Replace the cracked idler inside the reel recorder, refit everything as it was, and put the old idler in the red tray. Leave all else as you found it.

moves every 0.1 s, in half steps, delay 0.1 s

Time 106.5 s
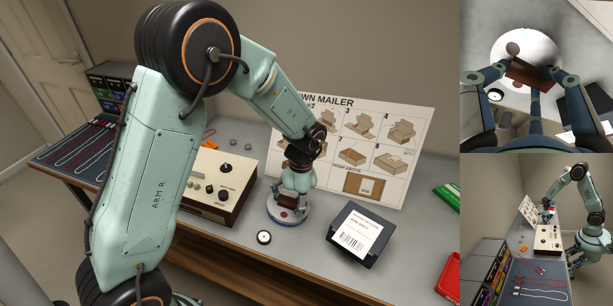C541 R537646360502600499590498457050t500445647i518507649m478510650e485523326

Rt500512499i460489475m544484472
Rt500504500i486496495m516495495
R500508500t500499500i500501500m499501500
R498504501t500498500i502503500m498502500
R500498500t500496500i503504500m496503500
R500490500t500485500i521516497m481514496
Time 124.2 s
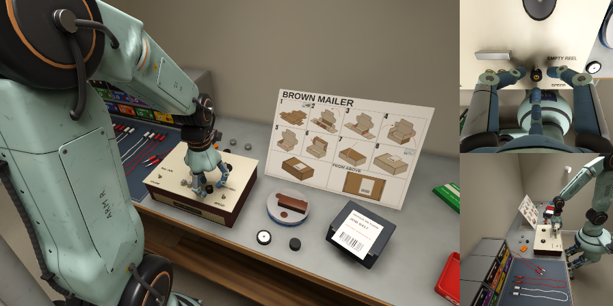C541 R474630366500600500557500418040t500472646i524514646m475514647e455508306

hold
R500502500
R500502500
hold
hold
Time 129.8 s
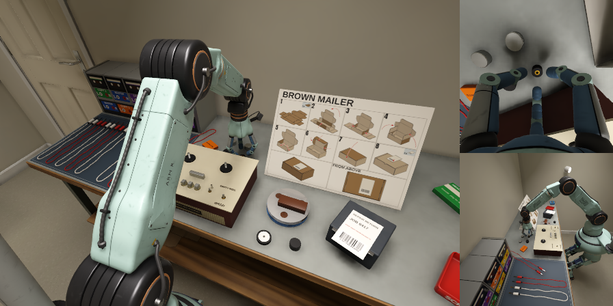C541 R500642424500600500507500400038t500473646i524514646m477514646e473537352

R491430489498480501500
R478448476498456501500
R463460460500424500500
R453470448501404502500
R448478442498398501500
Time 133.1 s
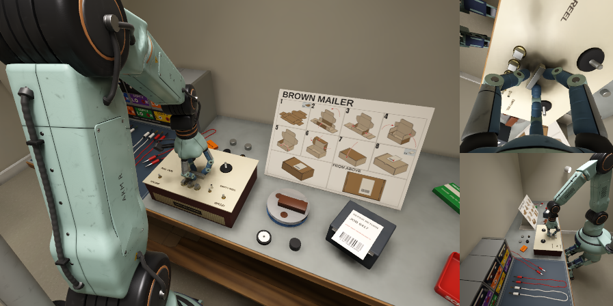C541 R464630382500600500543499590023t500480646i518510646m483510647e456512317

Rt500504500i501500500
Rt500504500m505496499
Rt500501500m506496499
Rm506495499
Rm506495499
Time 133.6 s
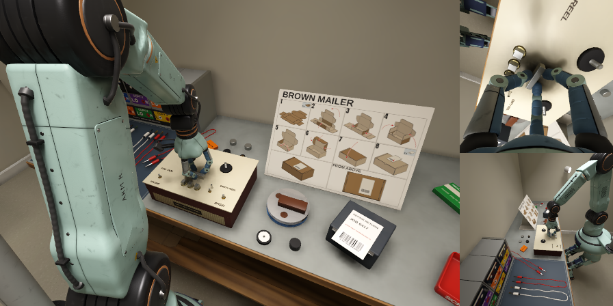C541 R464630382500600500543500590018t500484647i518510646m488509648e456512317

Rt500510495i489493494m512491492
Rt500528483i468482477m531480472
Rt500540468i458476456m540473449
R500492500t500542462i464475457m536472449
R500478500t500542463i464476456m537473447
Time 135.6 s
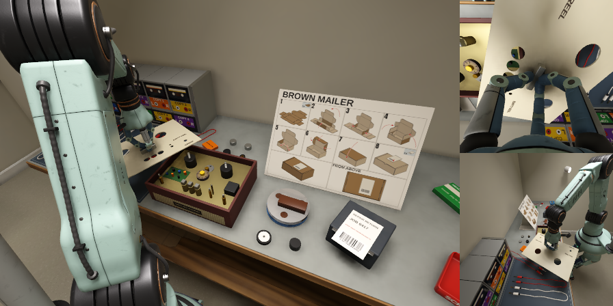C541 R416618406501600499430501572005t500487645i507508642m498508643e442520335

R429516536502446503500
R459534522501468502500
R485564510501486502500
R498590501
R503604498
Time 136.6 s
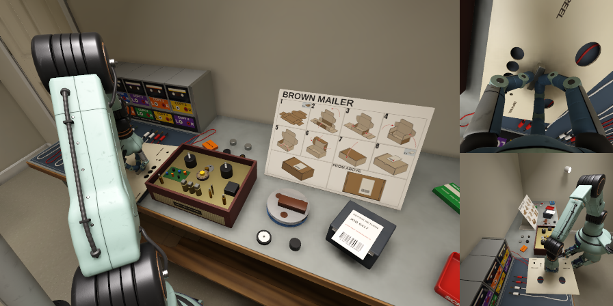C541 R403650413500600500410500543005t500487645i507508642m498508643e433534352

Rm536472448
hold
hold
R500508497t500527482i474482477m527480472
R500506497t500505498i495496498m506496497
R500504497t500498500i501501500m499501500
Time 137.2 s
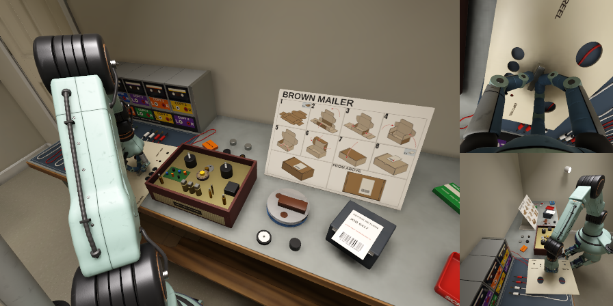C541 R403650413500600501410499543006t500487645i507508642m498508643e433534352

R500500497t500496500i502502500m497501500
R499492498t500492500i507503501m490504500
R500480500t500490500i508502502m487504501
R500458500t500493501i508502503m486502502
R500438500t500497501i506501503m490501502
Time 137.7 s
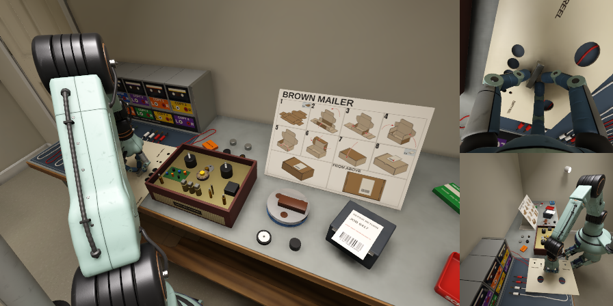C541 R403647413500600500410500543024t500476645i515511644m487513645e433532350

R500428500i505501502
R501432502m497500501
R501458502
R500486500
Rm499500500
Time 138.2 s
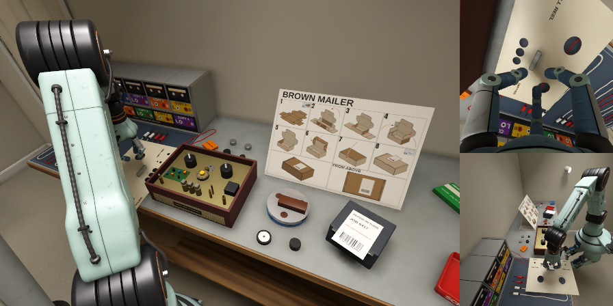C541 R403632413500600500410500543033t500475646i521512646m479513646e435527345

R500500500
hold
Rt500492503i508504503m492504503
Rt500473505i523513505m477513505
Rt500456503i539522503m461522503
Rt500458498i541524497m459523497
Rt500469495i529517495m471516495
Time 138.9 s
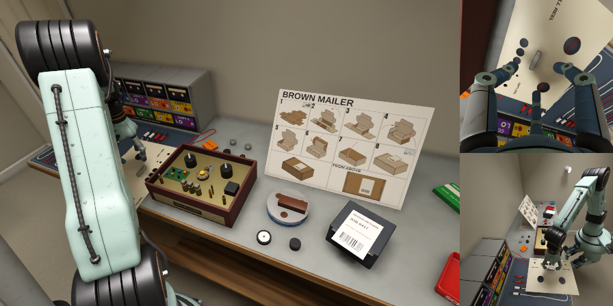C541 R403632413500600500410500543101t500440652i550529652m450529652e435527345

hold
hold
hold
R500480500t500506500i495497500m505498500
R503464500500504500500t500513500i490494500m510495500
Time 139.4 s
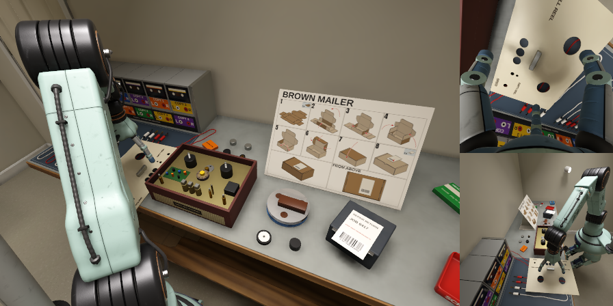C541 R403632412500600500410500543142t500418647i571541647m429540647e436527344

R521464491500516500500m509495499
R546474481500532500500t500509499i492495499m508495499
R572480471500550500500t500506499i491495499m509495499
R588482466500562500500t500505500i491495500m510494500
R592486462499566498500t500505500i490494500m510494500
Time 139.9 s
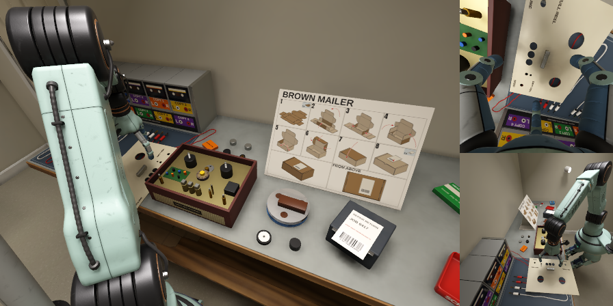C541 R415624408500600500426499567113t500435647i555532647m445532646e443520336

R592488462499568498500t500507500i489494500m511494500
R592490462499568498500t500507500i490494500m510494500
R594492461499568498500t500508500i490494499m510494499
R597494461499568498500t500508500i490494495m510494495
R595496462499568498500t500508500i490494491m510494491
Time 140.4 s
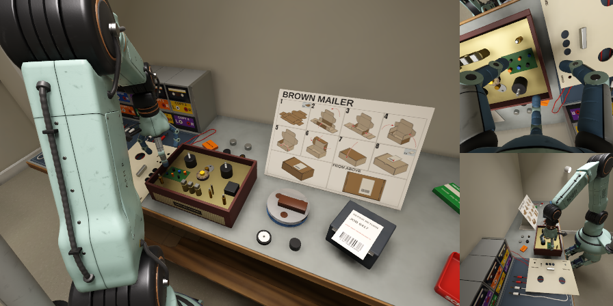C541 R441622398499600500482500598082t500445647i540523646m460523646e452514324

R592500462499566498500t500508500i488493488m512493488
R591506463499564498500t500511495i490494491m510494491
R575512468500554497500t500512492i490495495m509495495
R554520478500540497500t500512489i493496498m507496498
R530524489499522498500t500513490
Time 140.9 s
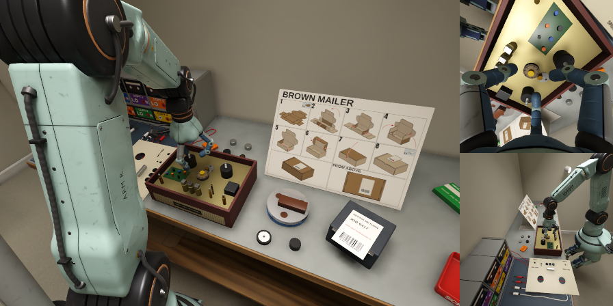C541 R464623389500600500538500593046t500462641i524514633m476514633e456512318

R510524497t500510494
R502516499t500507497
Rt500505499
Rt500496502i495497498m504498498
Rt500506497i483490489m516491489
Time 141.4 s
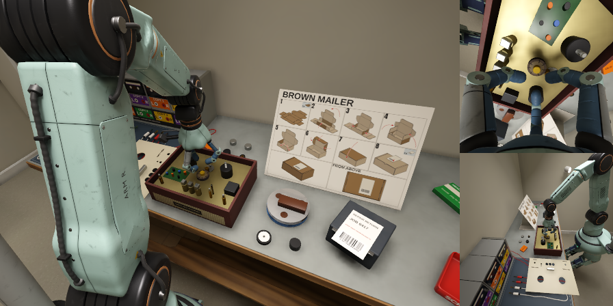C541 R466627388500600500543500590032t500475632i521512633m480512633e457513320

Rt500502499i501500500m499501500
R498502501m495503503
R498512501t500500501
R500536500t500500501
R500556500
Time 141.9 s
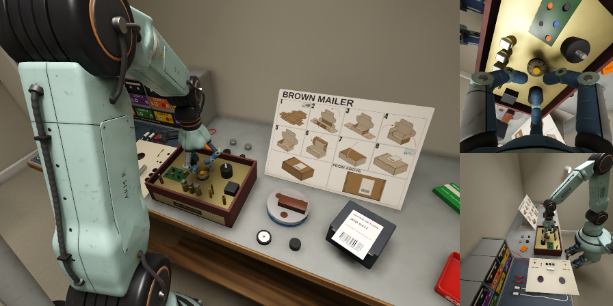C541 R466629388500600500543500590030t500477632i520511632m480511632e457513322

R500552500
R500538500
R500520500
hold
R499504498
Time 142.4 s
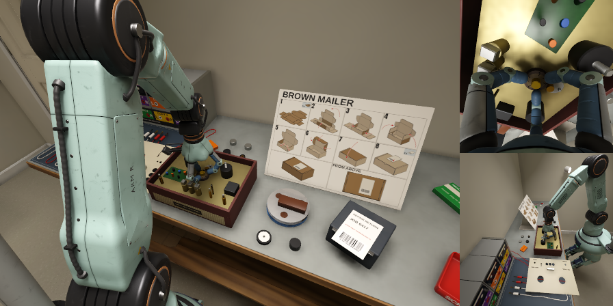C541 R466639388500600500543500590030t500477632i520511632m480511632e458516328

Ri500501501
hold
hold
Rt500499501
Rm499501501
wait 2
Rt500504501i496498501m504498501
R502504499
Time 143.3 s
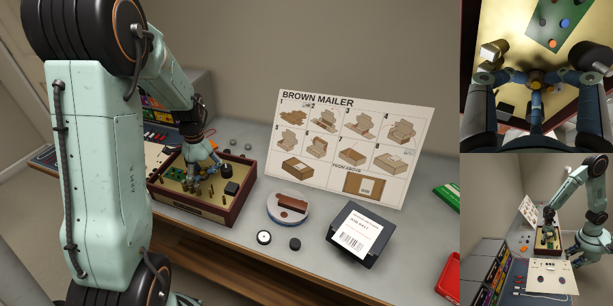C541 R466639388500600500543500590028t500478633i519511632m481511632e458516328

Rt500504500
Rt500504500i496498500m504497500
Ri496498500m504497500
Rt500503500m504498500
R499504498t500503501i497498501m504498501
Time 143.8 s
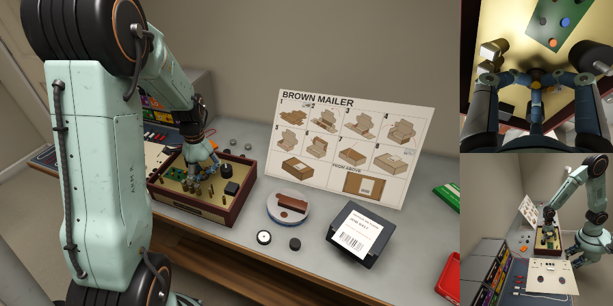C541 R466639388500600500543500590015t500484632i513508632m487507632e458516328

Rt500504501i501500501m501499501
Rt500504497i494496496m506496496
R500506500500500500500t500514488i480488481m520488481
Rt500522479i471483466m529483466
Rt500524478i470483463m530483463
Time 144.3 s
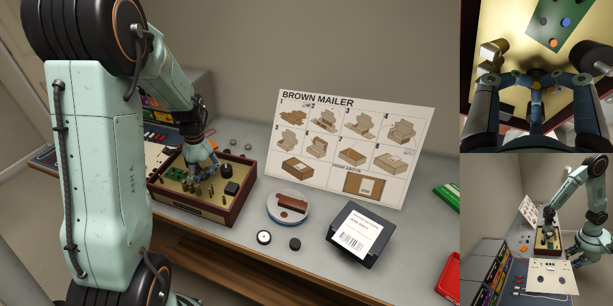C541 R466640388500600500543500590011t500487631i512507631m489507631e458516328

R500498500
R500490500t500523479
R500482500
R497476500t500520483i470482463
R498468501t500518486
R500454500t500516489m531492470
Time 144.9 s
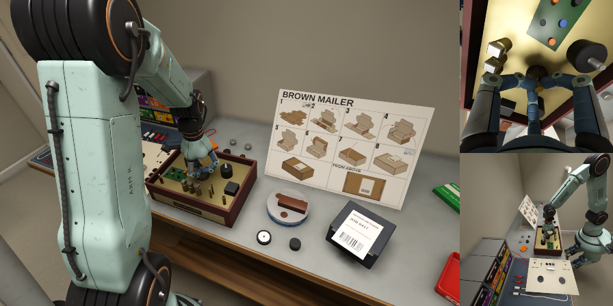C541 R466634388500600500543500590000t500495625i500506625m491496626e458514324

R503454510500498500500t500517488i479482474m530492472
R507466528500494500500t500497508i505497508m503507507
R506484526t500498507i504496507m504507506
Rt500500505m506506504
R501500502t500504498i494493495m512501494
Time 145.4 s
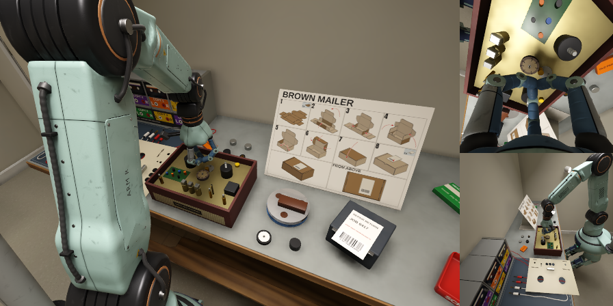C541 R467627392500600500541500591000t500493633i504505634m490501634e457514323

Rt500516487i479485477m525490476
R500500500t500513490i483487483m521492482
R500484500t500508494i490491490m515495489
R500458500t500503497i496494495m509499495
R500456500t500500499i499497498m505502498
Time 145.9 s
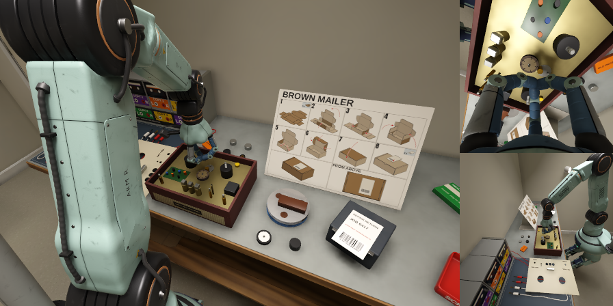C541 R467623392500600500541500591000t500494632i502505633m491501633e457513321

R500478500t500500499i499497498
hold
hold
hold
Rt500497503i502499502m502503501
Rt500483511i515507511m489510510
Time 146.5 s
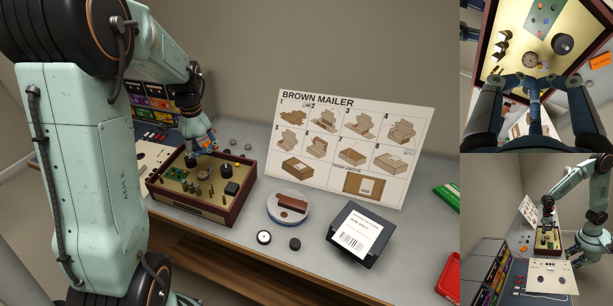C541 R467620392500600500541500591000t500492632i504505633m491502634e457512319

Rt500457518i537520519m470521517
Rt500442514i559534512m442534512
Rt500449504i547526505m452528505
Rt500469497i533518495m467519496
Rt500483496i515508495m486508495
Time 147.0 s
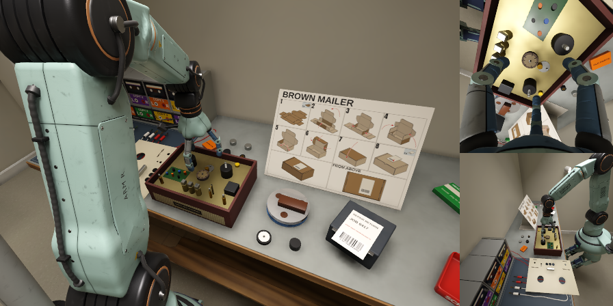C541 R467620392500600500541500591127t500429650i561536651m438536651e457512319

Rt500492497
Ri502501498m498501498
R500492500t500512499i491494499m510494499
R500480500t500513500
R500474500t500512499i492494499m509494499
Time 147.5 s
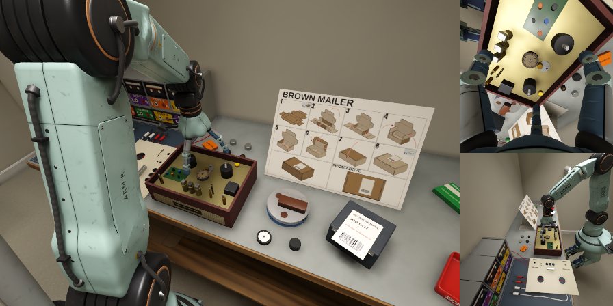C541 R467619392500600500541500591134t500425647i565538647m435538647e457512318

R500474500t500507500i491495500m509494500
R499474498t500505500i490494500m510494500
R499474496t500505500i490494500m511494500
R498486491500502500500t500505500i491495500m510494500
R497502487t500507500i490494500m510494500
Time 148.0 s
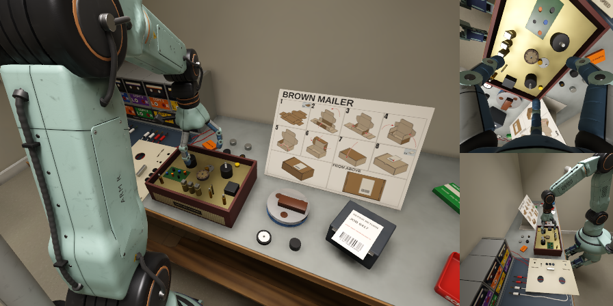C541 R467612391500600500541500591103t500437647i550529647m450529647e456511314

R497516487500502500500t500508500i490494500m511494500
R498522491t500509500i490494500m510494500
R498524494500502500500t500509500i490494500m510494500
R499524496t500508500i489494500m510494500
R499524496t500510500i495497500m505498500
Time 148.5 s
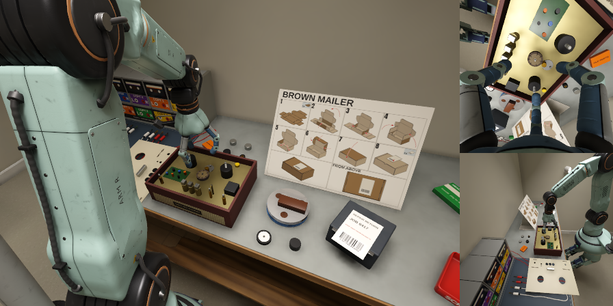C541 R466617388500600500543500590072t500450647i536521647m465520647e456511315

R500524497t500512500i495497500m504498500
R500524497t500512500
R499526498t500505499i490494498m509494498
R499526498t500520493i473484487m527484487
R500524500t500509498i490494497m510494497
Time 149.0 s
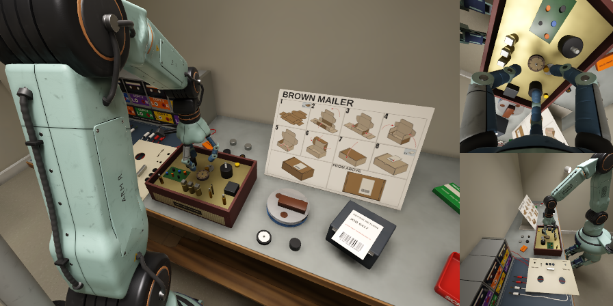C541 R466624388500600500543500590047t500464646i525515646m475515646e457512318

R500524500t500499502i509505503m491505503
R500526500t500491504
R500526500
R502526499
R502524499
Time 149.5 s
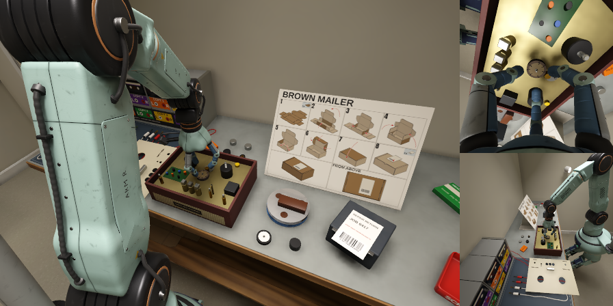C541 R466631388500600500543500590049t500467647i528516647m472516647e457513322

R500524500
R500524500
R499524498
R499520498
R500510500
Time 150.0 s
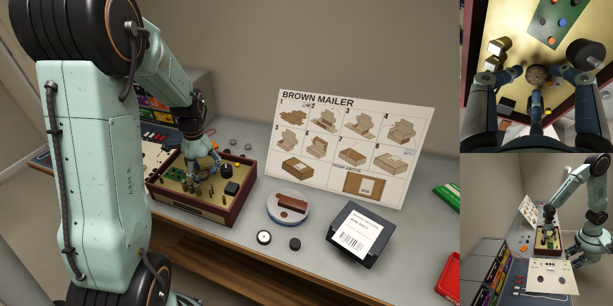C541 R466637388500600500543500590051t500466647i529516647m471516647e458515326

R500504500
R500502500
hold
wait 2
Rt500506500i495497500m505498500
R498500501
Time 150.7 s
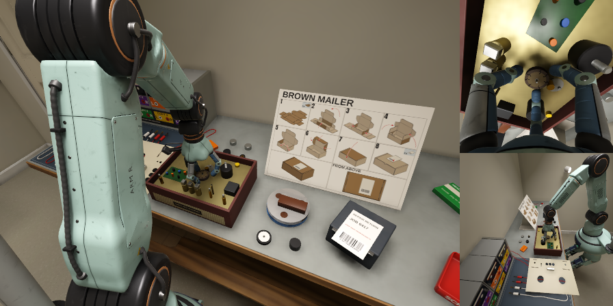C541 R466638388500600500543500590050t500467647i529516647m471516647e458515326

Rt500506500i495497500m505498500
Rt500506500i495497500m504497500
Rt500503500i495497500m504497500
Rt500504498i495497498m505497498
Rt500509496i489494495m511494495
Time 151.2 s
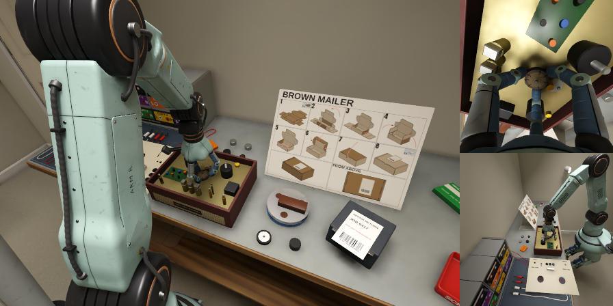C541 R466638388500600500543500590039t500473647i524513648m476514647e458515326

Rt500514494i483491491m517491492
R500498500i483491492m517491492
R500488500
R501476502
R501470502
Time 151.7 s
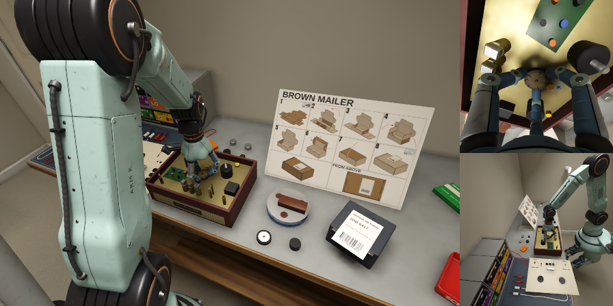C541 R466636388500600500543500590036t500474646i522513646m477513646e458515325

R500466500
R500454500
R504446499
R523460487
R549478471
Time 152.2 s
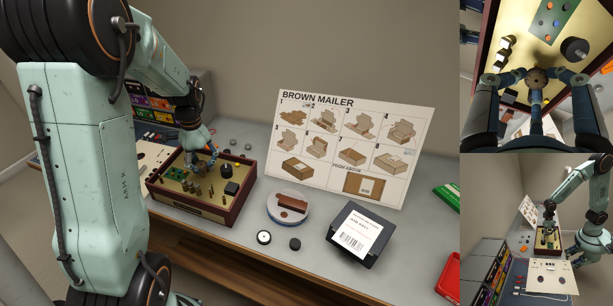C541 R467625387500600501543499590036t500474646i522513646m477513646e457512317

R577490456
R597496443498498501500i485490493
R607498438
R611498437499498498500
R611500437499498498500
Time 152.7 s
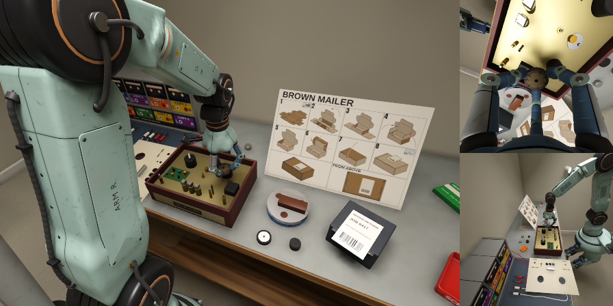C541 R491623374499600500542500591036t500474646i522513646m477514646e459510311

R612502436499496498500
R610502435
R611504434499498498500
R612504436499498498500
R612506436499498498500
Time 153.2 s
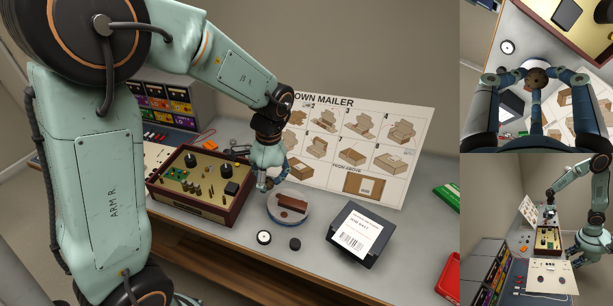C541 R521623357499600500539500592036t500474646i523513646m477514646e467512313

R612506436499498498500
R614506434500496497500
R612508436
R611510437499498498500
R612510436
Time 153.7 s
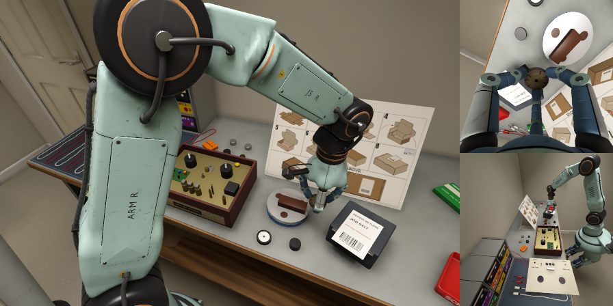C541 R551624340499600501537500593036t500474646i523513646m477514646e485518314

R611512437499498498500
R612514436499496498500
R610514435
R608516437500498497500
R609518438500498497500
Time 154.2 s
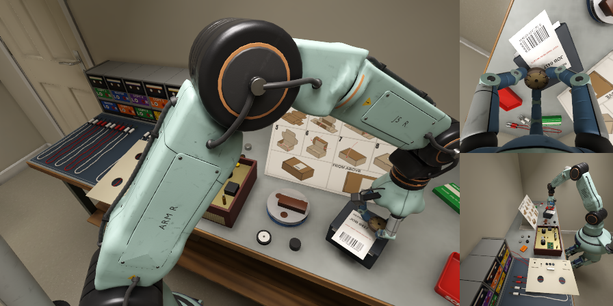C541 R581627323499600500535500594036t500474646i523513646m477514646e507530310

R609520438499496498500
R608524439
R609530438
R602536442500498497500
R578542453
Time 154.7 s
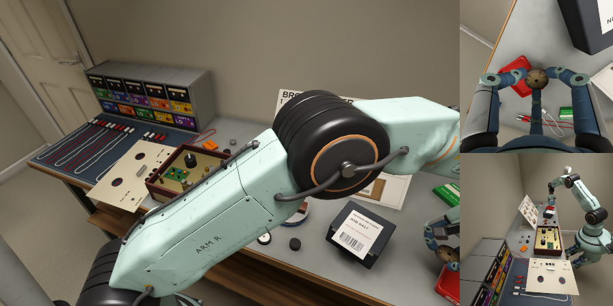C541 R611633307499600500533500595036t500474646i523513646m477514646e529555301

R556546468
R530540483
R510530497
R501516502
hold
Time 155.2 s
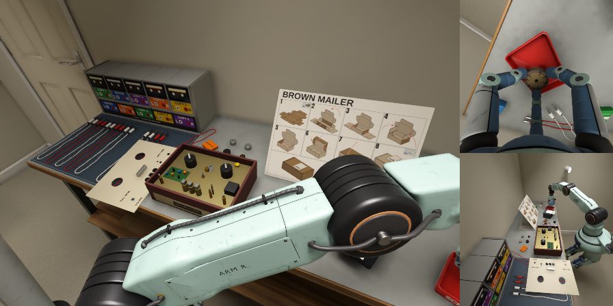C541 R621643301500600500532500595036t500474646i523513646m477514646e536568298

hold
hold
hold
R504504499
R507508499
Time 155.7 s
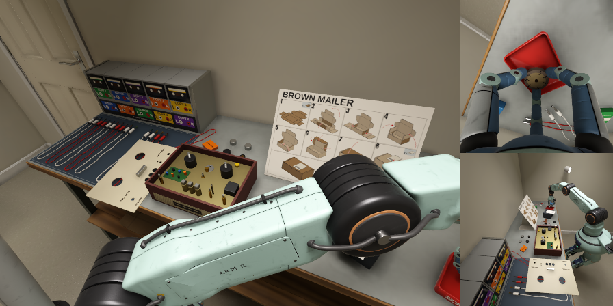C541 R622643301500600500532500595036t500474646i523513646m477514646e536568298

R507510499
R506512501
R503518500
R500524500
R500528500
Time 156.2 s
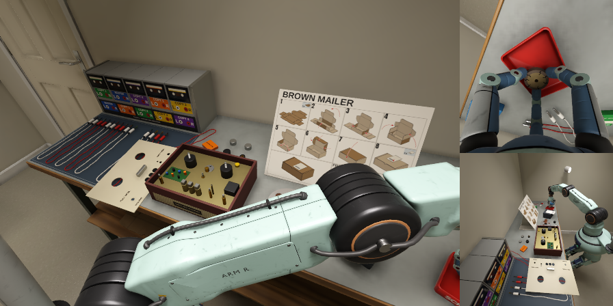C541 R623648301500600500532500595036t500474646i523513646m477514646e538572297

R500528500
R500524500
R500516500
R500508500
hold
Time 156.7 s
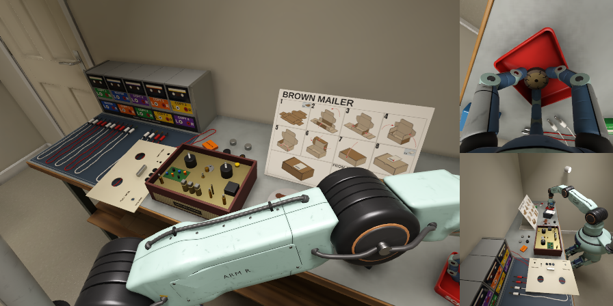C541 R623653301500600500532500595036t500474646i523512646m477513646e538574298

hold
Rt500507498i492495497m508495497
R500502500t500501500i499500500m501500500
R500500500t500498500i502501500m498501500
R500494500t500496500i504502500m497502500
R500470500t500494500i506503500m495503500
R500444500t500495500i505503500m495503500
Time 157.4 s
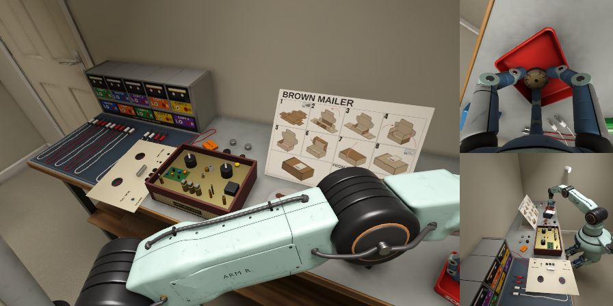C541 R623652301500600500532500595043t500471647i525514647m474515646e538572298

R494428502i503502500m498501500
R482428507i501501500
R447436520500498500500
R411446533
R386458540
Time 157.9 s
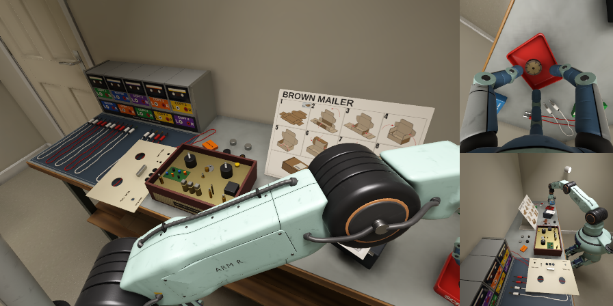C541 R615634304500600500531500595051t500467647i529516647m471517646e527551301

R380472542498498501500
R377482545
R374488544500498503500
R374490544
R378494543
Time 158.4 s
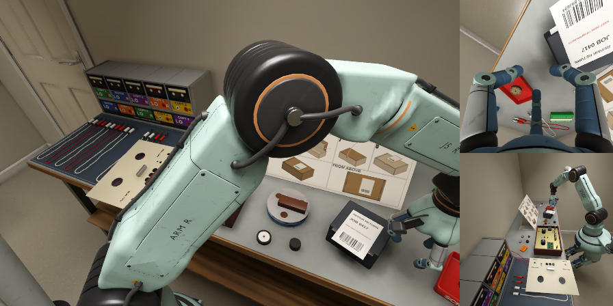C541 R581628315501600500530500595051t500467647i529516647m471517646e501526309

R377498545500498503500
R374500544
R376500543
R377502545501498502500
R378506543
